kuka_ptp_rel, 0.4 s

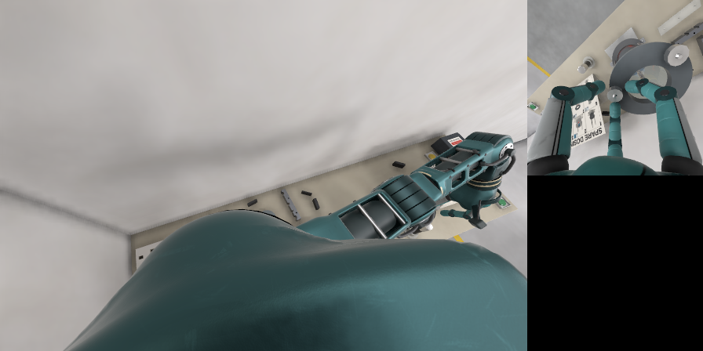R joints 81 62 36 -39 -89 -105, 104 -600 1103, 0 0 -100, 93 37 0, 36, tips 0 -26 152, 23 13 152, -23 13 152. Torso joints 825. Base. Head -20 62. Camera 90 -23 1700, 44 -16 -88, -34 -94 0

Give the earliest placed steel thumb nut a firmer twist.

PTP_REL {A1 0.06, A2 0.42, A3 -0.51, A4 0.01, A5 0.10, A6 0.00}
GRIP(35.9)
